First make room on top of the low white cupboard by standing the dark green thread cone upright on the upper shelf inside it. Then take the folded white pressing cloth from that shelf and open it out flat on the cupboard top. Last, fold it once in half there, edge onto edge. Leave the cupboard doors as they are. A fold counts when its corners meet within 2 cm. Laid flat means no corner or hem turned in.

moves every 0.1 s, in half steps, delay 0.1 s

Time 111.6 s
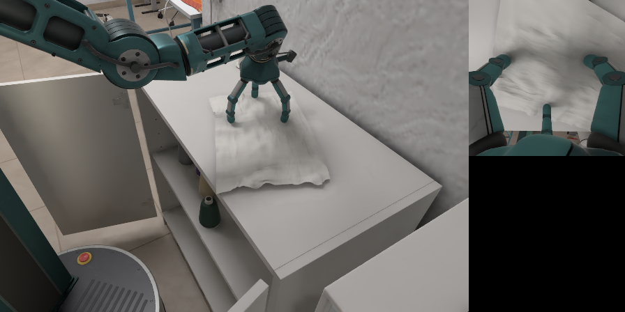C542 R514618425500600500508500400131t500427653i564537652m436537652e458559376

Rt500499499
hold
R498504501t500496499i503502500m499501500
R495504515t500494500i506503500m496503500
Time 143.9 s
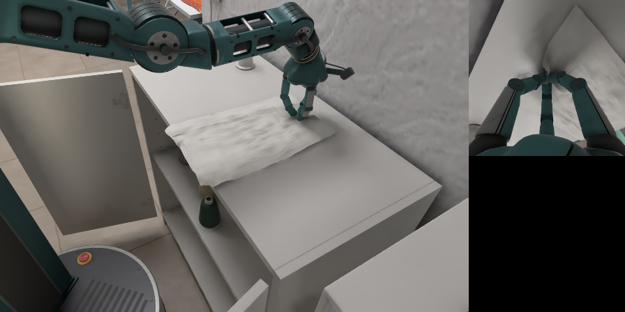C542 R542617419500600500427500432003t500491654i510506654m492505654e470554378

R487464490
R487464490
R489478494
R497490497
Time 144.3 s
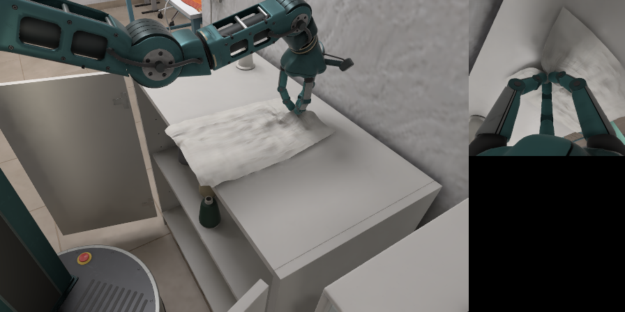C542 R539610417500600500427500432003t500491654i510506655m492505654e467560377

hold
hold
hold
R486470493500498500500
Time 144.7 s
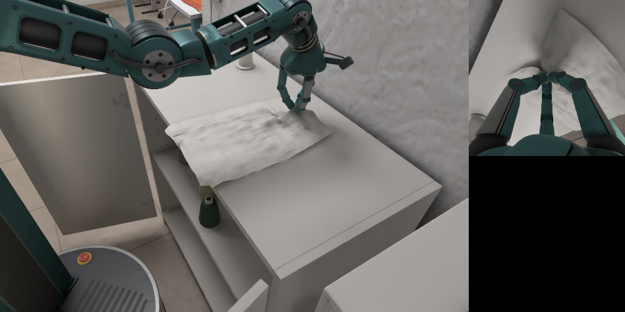C542 R539610417500600500427500432003t500491654i510506655m492505654e467560377

R470442484
R458432476500498500500
R452438472
R447444470
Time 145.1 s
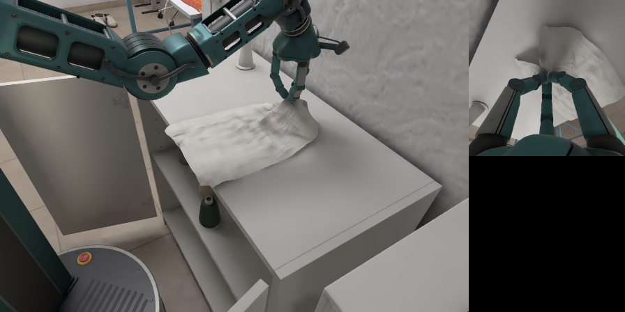C542 R531597413500600500428501431003t500491654i510506655m492505654e464566375

R443454465
R435466461
R432476458
R429488457
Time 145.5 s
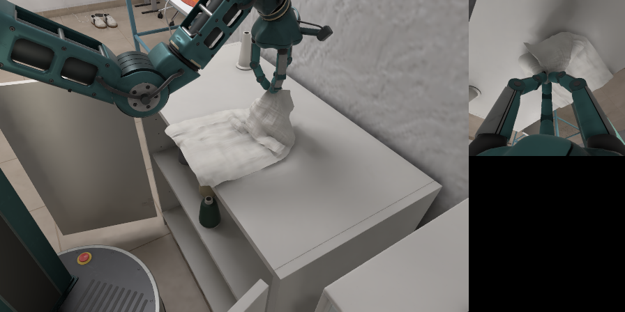C542 R520590407501600500428501431003t500491654i510506655m492505654e461572373

R429502457
R430516459
R433530462
R442546467
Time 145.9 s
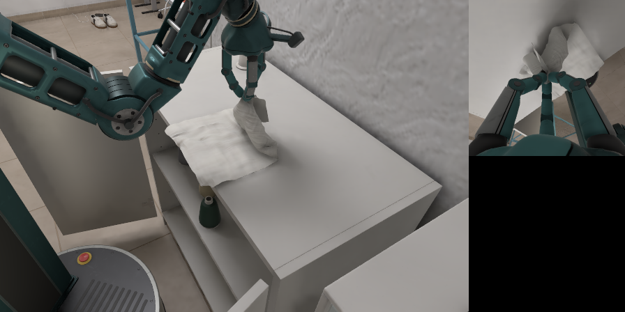C542 R504592398501600500428501431003t500491654i510506655m492505654e451583367

R453560474
R467562481
R478560487
R488558492500498500500
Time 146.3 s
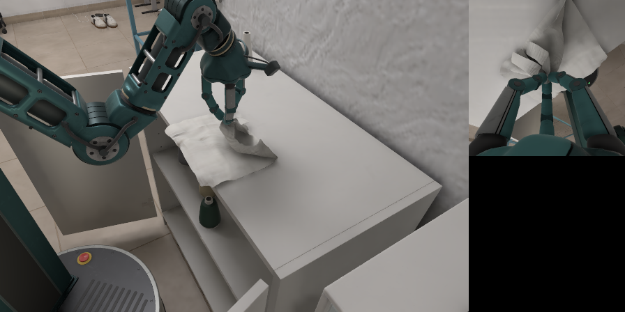C542 R497603394500600500428500431003t500491654i510506655m492505654e442591363

R491554495
R495534498
hold
hold
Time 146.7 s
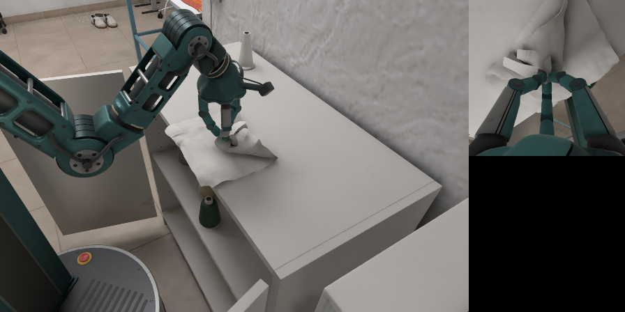C542 R495611393500600500428500430003t500491654i510506655m492505654e435595360

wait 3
R517496510
R533494519
R528496517
hold
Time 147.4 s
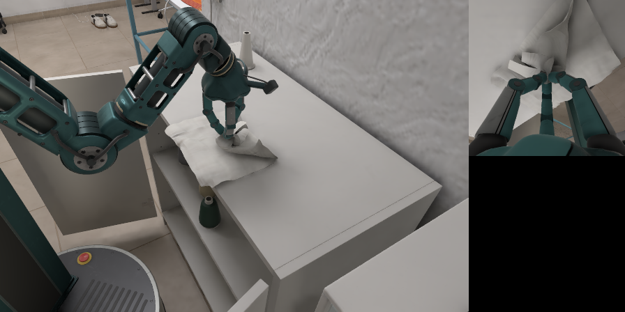C542 R498611395500600500428500430003t500491654i510506655m492505654e438593361

hold
hold
hold
R511472506500496500500
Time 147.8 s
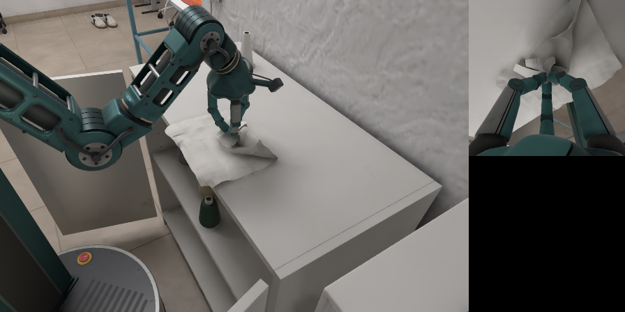C542 R500611396500600500428500430003t500491654i510506655m492505654e439593362

R522442513500490500500
R531430518500490500500
R536438520500492500500
R545448525
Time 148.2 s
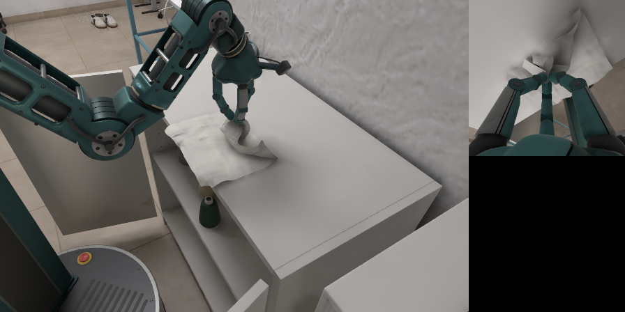C542 R503601398500600500432500427003t500491654i510506655m492505654e446588365

R551458529
R554470532
R554482532
R536492520
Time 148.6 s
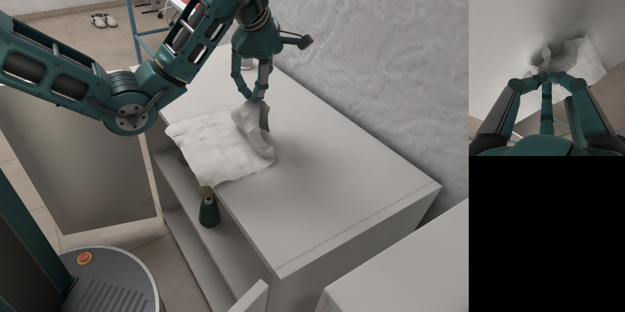C542 R514592403500600500433500426003t500491654i510506655m492505654e456578370

hold
hold
hold
hold
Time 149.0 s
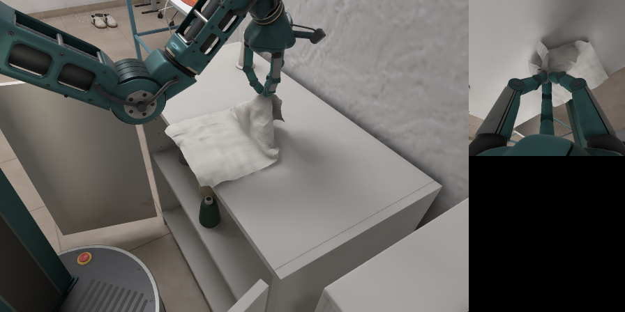C542 R518591406500600500433500426003t500491654i510506655m492505654e459574371

hold
hold
hold
hold
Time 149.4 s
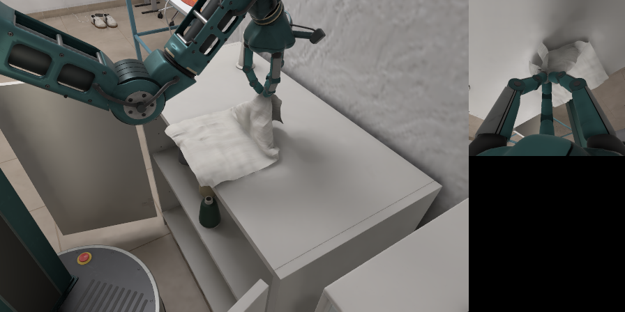C542 R518592406500600500433500426003t500491654i510506655m492505654e459574371

hold
hold
hold
hold
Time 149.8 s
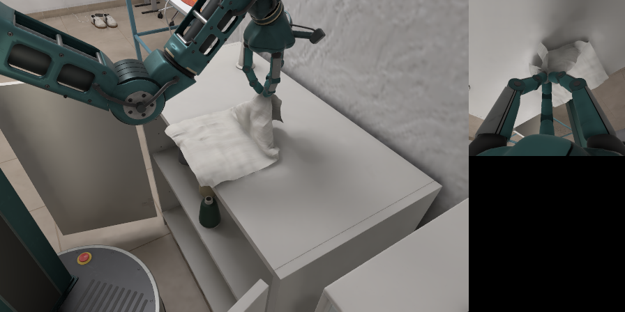C542 R518592406500600500433500426003t500491654i510506655m492505654e459574371

hold
hold
hold
hold
